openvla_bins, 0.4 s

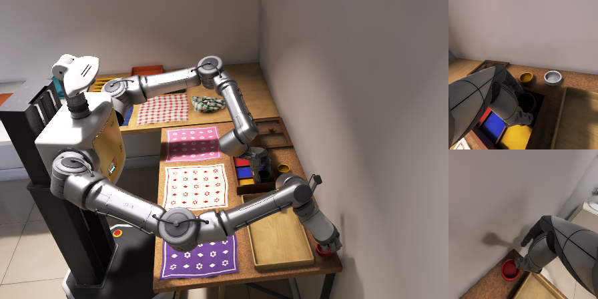R 325 284 1118, 34 62 70, 46 54 -70, 17, tips 15 27 134, 17 73 135, 7 47 81, -11 43 71. L 155 96 1420, 26 84 47, -60 52 -61, 29, tips 13 -17 134, 16 -77 135, 7 -48 68, -11 -46 60. Base. Camera 1805, -4 -78 -63

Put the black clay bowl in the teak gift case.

128 128 128 128 128 128 42 128 128 128 128 128 128 128 128 128 128 128 128 128 134 134 128 127 128 35 128 128 128 128 128 128 128 128 128 128 128 128 128 128 128
